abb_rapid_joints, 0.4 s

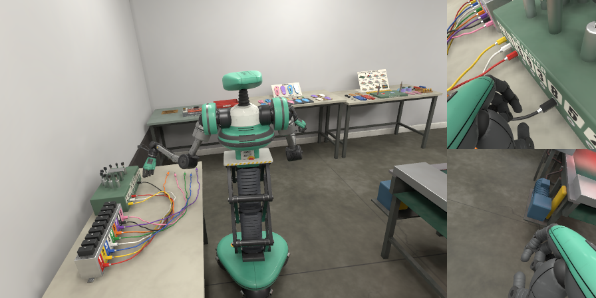R joints 3 15 15 131 -15 -114 79, 376 -407 1034, 32 9 -94, -6 -99 -12, 7, tips 18 31 106, 18 63 108, 6 43 74, -10 40 66, -22 39 60. L joints -9 26 53 88 -13 -107 127, 114 704 896, 11 32 -94, 99 -5 10, 7, tips 17 -31 106, 18 -63 108, 6 -43 74, -10 -40 66, -21 -39 59. Torso joints 372. Base. Camera -1492 62 1766, 91 5 -40, 1 -100 -9
T_ROB_R: MoveAbsJ [2.8,14.6,14.7,130.7,-15.0,-114.2,79.0], vmax, fine, tool0;
T_ROB_R: g_MoveTo 7.2;
T_ROB_R: Set_thumb [17.7,30.9,105.9];
T_ROB_R: Set_index [18.0,63.1,108.0];
T_ROB_R: Set_middle [6.3,43.1,73.7];
T_ROB_R: Set_ring [-9.7,40.2,66.1];
T_ROB_R: Set_little [-21.5,38.8,59.7];
T_ROB_L: MoveAbsJ [-9.0,25.9,52.9,87.8,-12.5,-106.5,126.7], vmax, fine, tool0;
T_ROB_L: g_MoveTo 7.0;
T_ROB_L: Set_thumb [17.3,-31.2,106.0];
T_ROB_L: Set_index [18.0,-63.0,107.9];
T_ROB_L: Set_middle [6.3,-43.4,74.3];
T_ROB_L: Set_ring [-9.8,-40.1,66.2];
T_ROB_L: Set_little [-21.0,-39.2,59.0];
Set_torso [372.2];
Set_base [0.0,0.0,0.0];

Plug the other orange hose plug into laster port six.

T_ROB_R: MoveAbsJ [2.8,14.6,14.8,130.7,-15.0,-114.2,78.9], vmax, fine, tool0;
T_ROB_R: g_MoveTo 7.5;
T_ROB_R: Set_thumb [17.7,30.7,106.7];
T_ROB_R: Set_index [18.0,62.9,108.0];
T_ROB_R: Set_middle [6.3,43.1,73.8];
T_ROB_R: Set_ring [-9.8,40.3,65.5];
T_ROB_R: Set_little [-21.3,38.8,59.8];
T_ROB_L: MoveAbsJ [-20.5,20.8,49.1,104.9,-7.2,-99.4,114.3], vmax, fine, tool0;
T_ROB_L: Set_thumb [17.3,-31.1,106.0];
T_ROB_L: Set_index [17.6,-62.8,108.0];
T_ROB_L: Set_middle [6.3,-43.5,74.5];
T_ROB_L: Set_ring [-10.0,-39.9,65.7];
T_ROB_L: Set_little [-21.4,-39.3,58.6];
Set_base [0.0,0.1,0.0];
